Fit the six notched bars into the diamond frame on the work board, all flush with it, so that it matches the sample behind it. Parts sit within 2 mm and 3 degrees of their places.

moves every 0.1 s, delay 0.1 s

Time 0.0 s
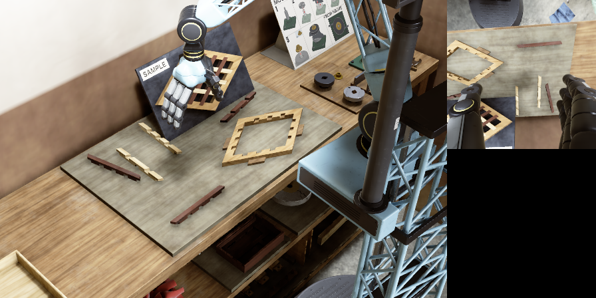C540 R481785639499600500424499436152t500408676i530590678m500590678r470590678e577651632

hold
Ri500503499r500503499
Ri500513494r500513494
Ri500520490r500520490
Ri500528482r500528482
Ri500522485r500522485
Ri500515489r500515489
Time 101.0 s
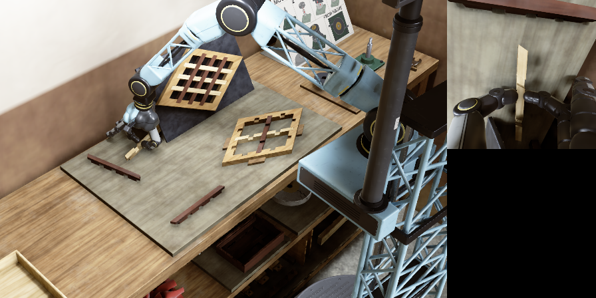C540 R430854677485598508415483549008t500482658i530609670m500513660r470613667e515703637

Rr500494504
Ri500501499r500493504
hold
hold
Ri500497502r500495502
Ri500495503r500495502
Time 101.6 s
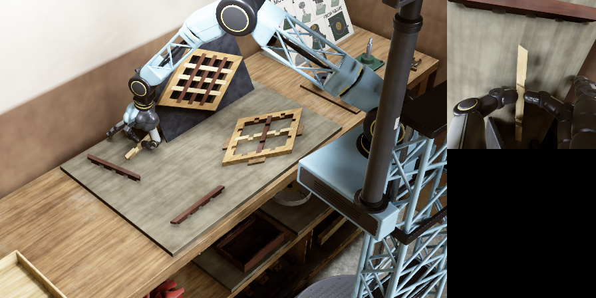C540 R430854677485598508415483549008t500482658i530608670m500513660r470603673e515703637

hold
Ri500498501r500495502
Ri500498501
R501499496500498500500
R504496489500495500500
R507494479500488500500
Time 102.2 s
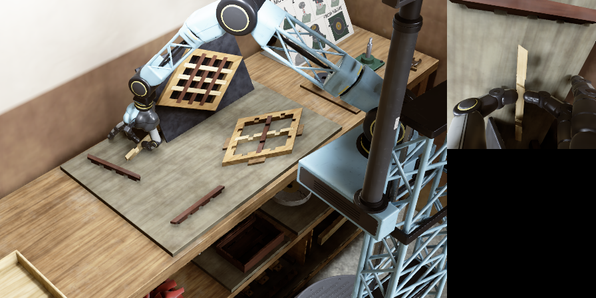C540 R430854677485598508414483548008t500482658i530603673m500513660r470595676e515703637

R509494470500480500500i500498501
R512493466500474500500
R512488466499472500500
R511481469499476500500
R510475472499484499500
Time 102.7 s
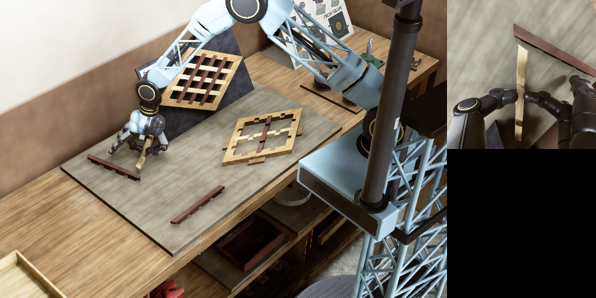C540 R435849660482598502402482510008t500482658i530601674m500513660r470595676e521695639

R512477470
R516484462500500499500
R523492455500507500500
R531496451500514500500
R543498465499519499500
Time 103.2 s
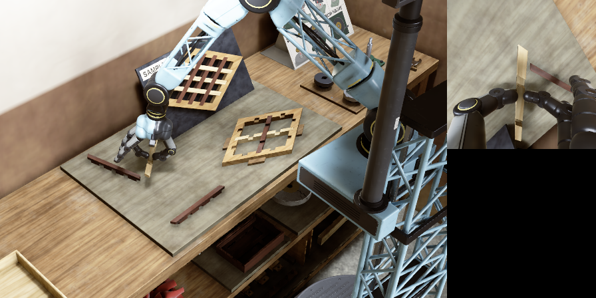C540 R444841641482598501402482507008t500482658i530601674m500513660r470595676e528683630

R553499492499520499500
R557500520500521499500
R555500536500521499500
R551500541499522498500
R550500544499522498500
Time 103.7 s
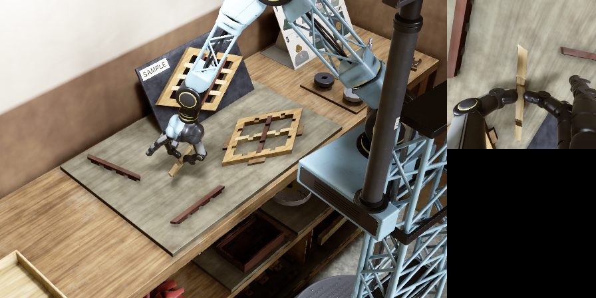C540 R471840645484598507411483542008t500482658i530601674m500513660r470595676e536672620

R550500545499521499500
R550499544500521499500
R549500544500521499500
R549500543500521499500
R549500544500521499500
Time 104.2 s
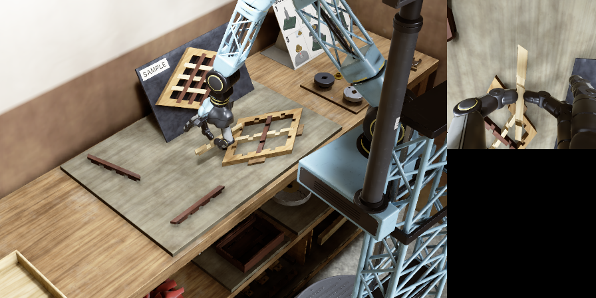C540 R494840666488599510430484570008t500482658i530601674m500513660r470595676e544668630

R550499544500521499500
R549500544500521499500
R549501544499520499500
R548502542499517499500
R544505539500511499500
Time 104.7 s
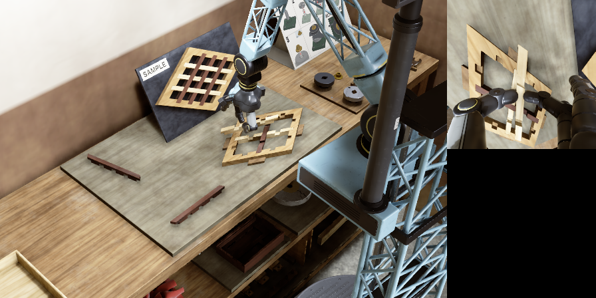C540 R521841691494599512464486592008t500482658i530601674m500513660r470595676e553666642

R535508531501506500500
R523512521
R513512511
R505510504
R501506500
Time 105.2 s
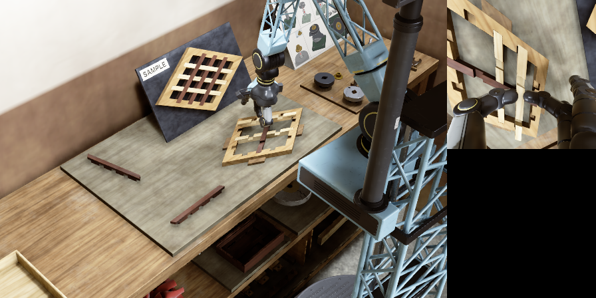C540 R535846703495599513471486595008t500482658i530601674m500513660r470595676e560669656

hold
hold
hold
R500501500500500499500
R499502501
R498504500500501499500
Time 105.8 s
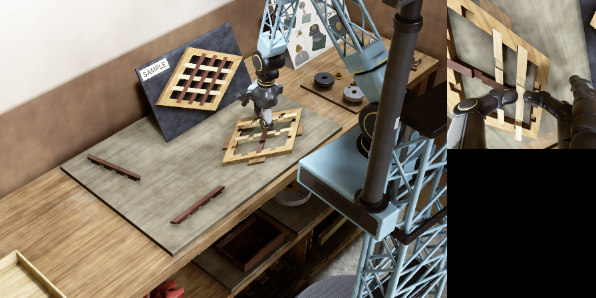C540 R535847703495599513471486595008t500482658i530601674m500513660r470595676e558670656

R499505500500501499500
R500506499
R501506501
R501506501
R500505499
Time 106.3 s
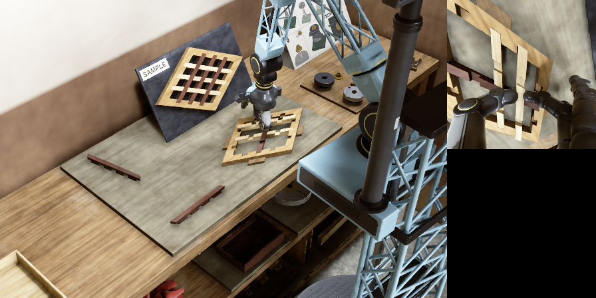C540 R535849703497599513472486595008t500482658i530601674m500513660r470595676e556672657

R500504499
R501504501
R502504502
R502504500
R501503499
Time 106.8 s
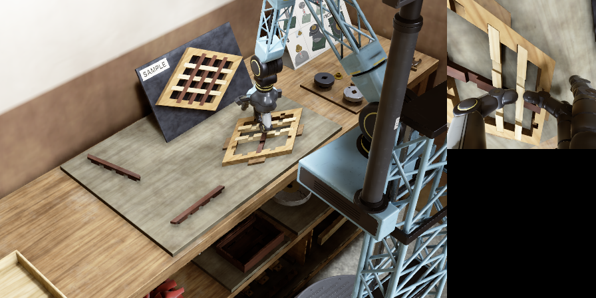C540 R535852703497599513472486595008t500481658i530601674m500513660r470595676e555674659

hold
R500500500
hold
hold
Rt500503498i500499500m500495497
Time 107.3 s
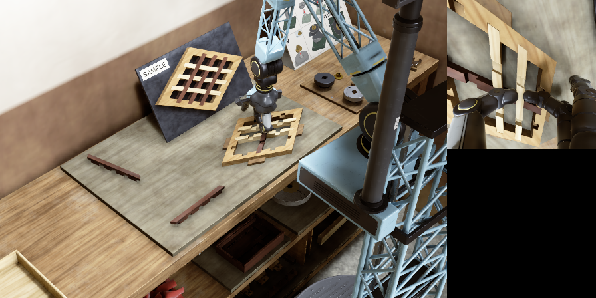C540 R535852703497599513472486595008t500482658i530601674m500513660r470595676e555674659

Rt500500499i500499500m500499500
Rt500499500i500501500m500501500
Ri500501500
Rt500498500m500502500
Rm500502500
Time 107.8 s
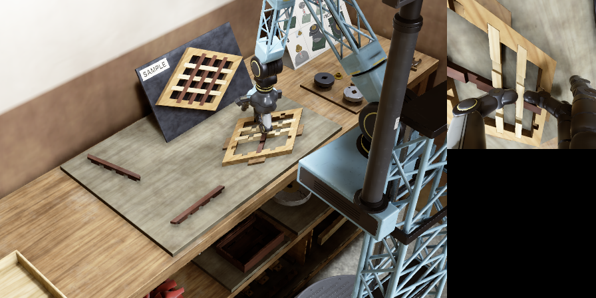C540 R535852703497599513472486595009t500481658i530601674m500513660r470595676e555674659

Rt500496500m500503500
Rt500496501
Rt500496501
Rt500496501
R501496500t500494501i500503498m500504500r500504498
R501488500t500492501i500512492m500506500r500515492
R506480507500499501500t500496501i500513491r500517491
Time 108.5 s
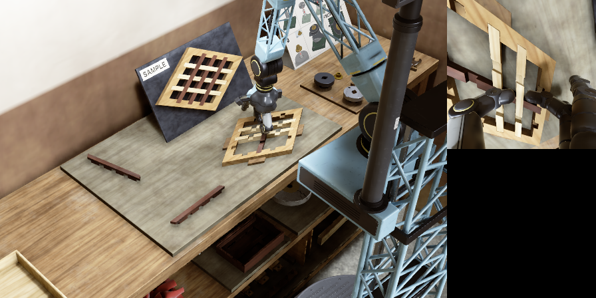C540 R535851703497599513472486595020t500475658i530602674m500518660r470596675e555674659

R515474519500498502500t500501500i500515490r500516490
R521477525499498503500i500514490r500515490
R519487523499497505500i500510492r500513490
R515496518499496506500i500506495e538497523
R514498517499496506500t500501500i500504496r500504496e537500523
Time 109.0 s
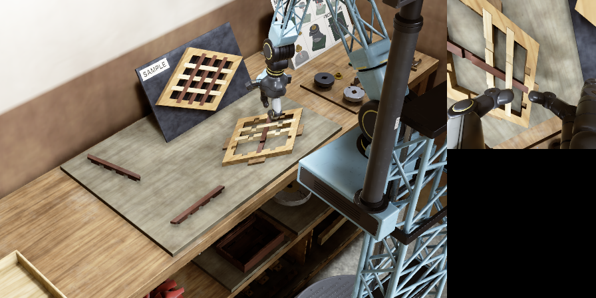C540 R542842712491599513469485594025t500474658i530621660m500523660r470622660e570667662

R513498516499496506500r500505496e539501523
R514498516499496506500r500503497e541501523
R514499516499495506500i500504496r500504496e541503523
R514499517499495506500e543505523
R514500517499495507500e544507522
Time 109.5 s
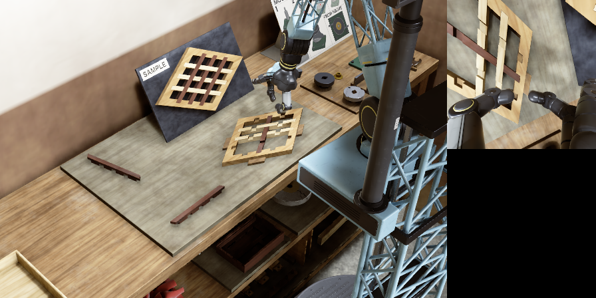C540 R548841720482598510463484592024t500475658i530621660m500523660r470623658e588668673

R514500517499496507500
R514500516498496507500
R514501515498495507500e539510518
R514501517499495507500
R516501523498494509500e539515518
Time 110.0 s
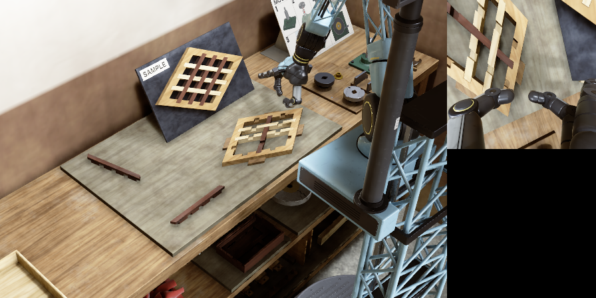C540 R556841729469595506457481588024t500475658i530621660m500523660r470625656e608671682

R520501534496491511500e542522522
R522501543495489514500e537528526
R512501548494489515500e530535531
R499501552493488516500e522545536
R484502550491487515500e513553539
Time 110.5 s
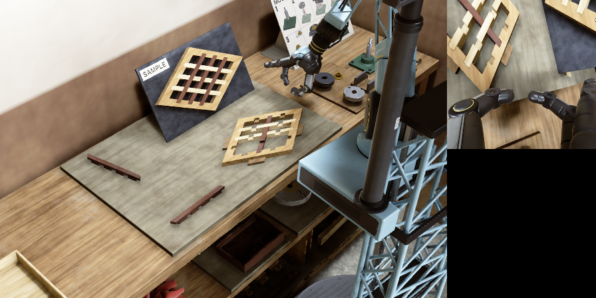C540 R563841748450586492446477581024t500475658i530621660m500523660r470625656e625683694

R472503545491488514500e503557538
R463502538491488514500e495558536
R461503533491489513500
R461504530491490511500
R461507528492491510500
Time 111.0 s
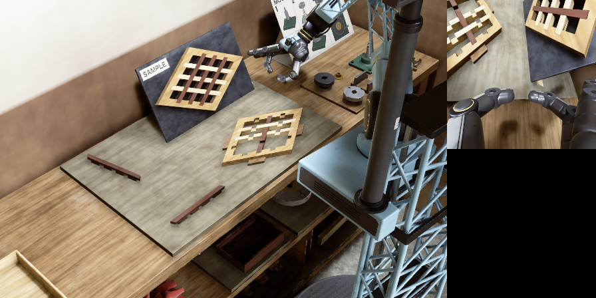C540 R547841768437569466435476572024t500475658i530621660m500523660r470625656e626711712

R460513527494493507500
R464519524495496505500
R476522515
R489520505
R497512500
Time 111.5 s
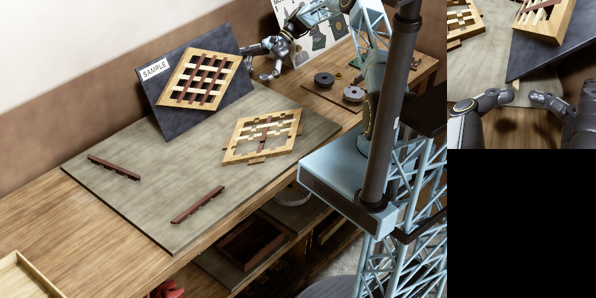C540 R532849779434560454431476568024t500475658i530621660m500523660r470625656e614740722

hold
hold
hold
hold
R500500500501500499500
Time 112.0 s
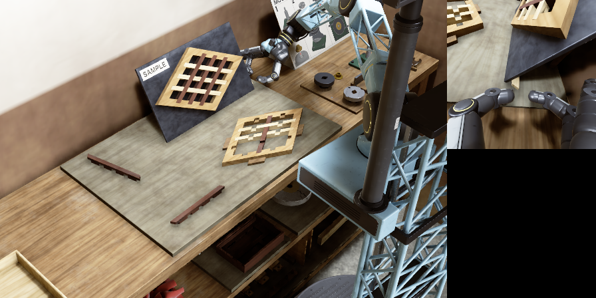C540 R532851779434560455431475568024t500475658i530621660m500523660r470625656e614742723

R500502498503500496500
R500503495505500493500
R500503494506499491500
R500503495506499490500
R499503495506499489500
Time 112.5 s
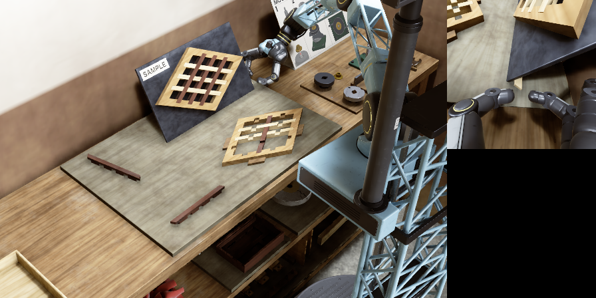C540 R532852778440569459428478566024t500475658i530621660m500523660r470625656e611736721

R497503493506499489500
R495502493505500491500
R494503492504500494500
R494502493
R494501493
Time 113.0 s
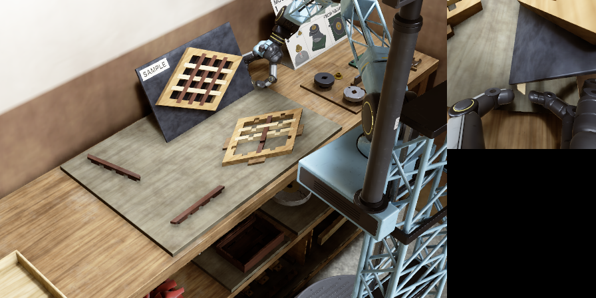C540 R530854774451580465425483564024t500475658i530621660m500523660r470625656e603726718

R496500496
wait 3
R499500500
hold
R499499499
R499499499
hold
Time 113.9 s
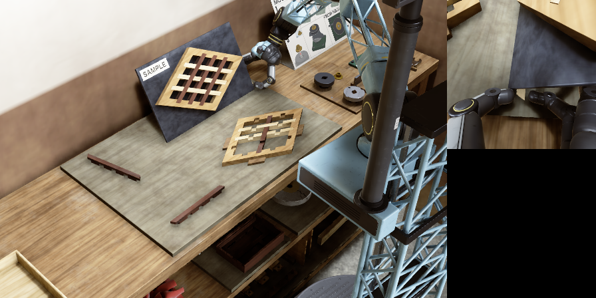C540 R529854773451580465425483564024t500475658i530621660m500523660r470625656e602725717

hold
R498500498500494499500
R497500498500489499500t500502500i500503497m500498500
R497501498500491500500t500505500m500495500
Rm500495500
Rm500495500
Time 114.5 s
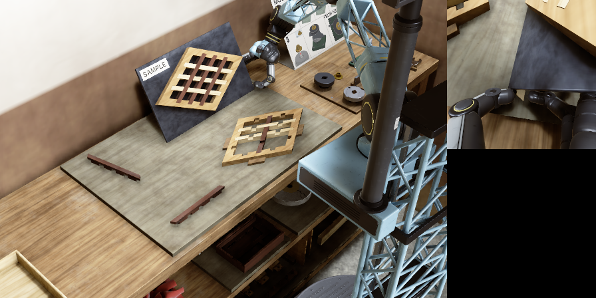C540 R528854773456580460419483556022t500476658i530621661m500521660r470625656e599727718

Rt500504500m500494500
Rm500495500
Rt500504500m500499500
Rt500504500m500500499
Rt500504500
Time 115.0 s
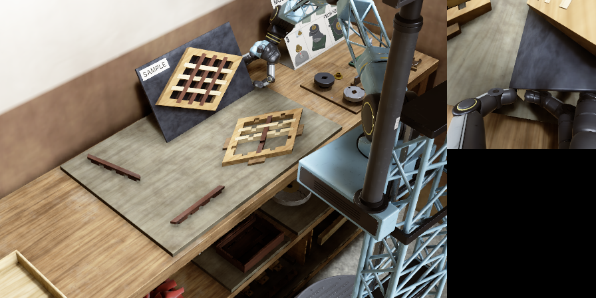C540 R529854773456580460419483556012t500481658i530620661m500516661r470625656e600728718

Rt500505500
hold
Rt500500499m500498499r500499501
Rt500501498i500503498m500495497r500497503
Rt500503497i500498501m500492496r500493506
Ri500494505m500492496r500493506
Ri500492506r500492506
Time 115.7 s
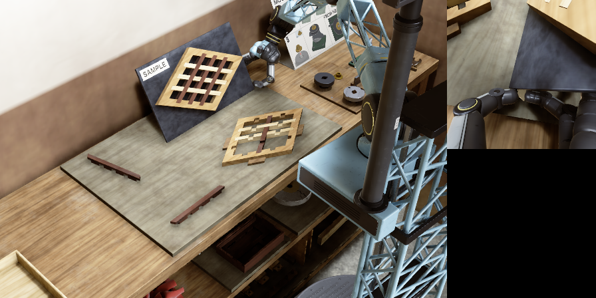C540 R529854773456580460419483556011t500482657i530621660m500516660r470622659e600728718

Ri500492506r500492506
Ri500492506r500492506
Ri500492505r500492505
Ri500493505r500492505
R499499500i500497502r500492505
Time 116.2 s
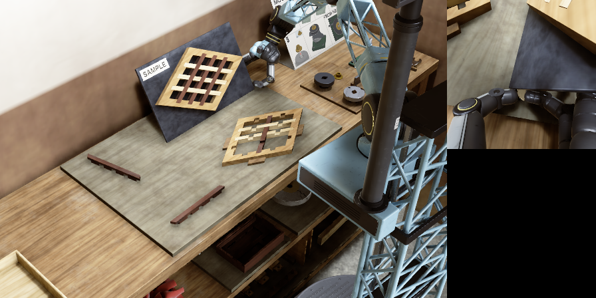C540 R528854773456580460419483556011t500482657i530610669m500515660r470611668e600728718

R501499502i500497502r500492505
R506499506500500499500t500505498i500501499r500492505
R511500510t500503499m500495498r500494503
R515500514t500502499i500507495m500497499r500499500
R518500518t500502499i500509494r500501499
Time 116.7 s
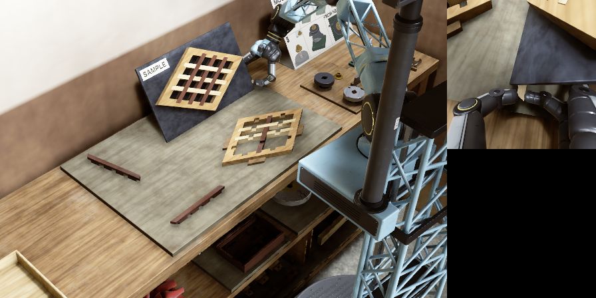C540 R530854775456581460419484556010t500482658i530603674m500515660r470600674e600729718

R520500520t500503499m500495498
R520501521t500502499i500507495m500497498r500500499
R519500520502500498500i500506496m500497499r500502499
R518500519505500495500i500506496r500504498
R516499517506500494500
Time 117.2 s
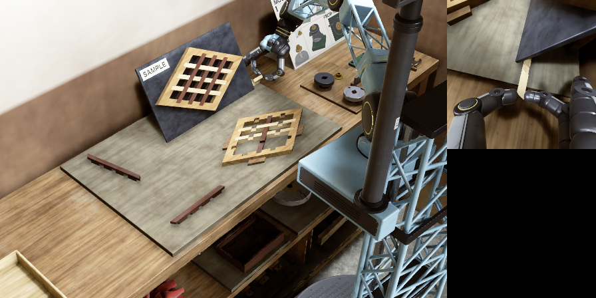C540 R540854785457581461419484556009t500482658i530607671m500515660r470600673e603735721

R514499515506500494500i500504497r500503498
R514500513505500495500
R511499511504500496500t500501499m500498499
R506499507t500501500i500501499m500499500r500500501
Rt500499500i500501499m500501500r500499501
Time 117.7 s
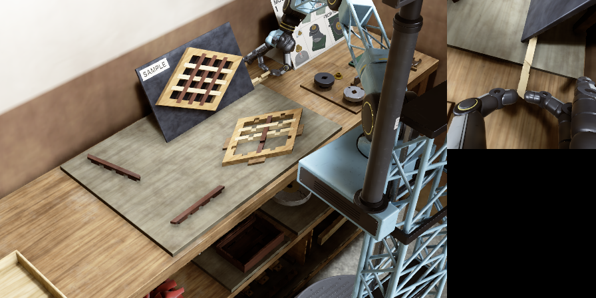C540 R548854793464588468417486555009t500482658i530611668m500515660r470605671e602733720

hold
R500500500501500500500t500498500m500502500
Rt500497500i500507495m500504500r500506496
Rt500496500i500506496m500505500r500513491
Ri500512491r500515489
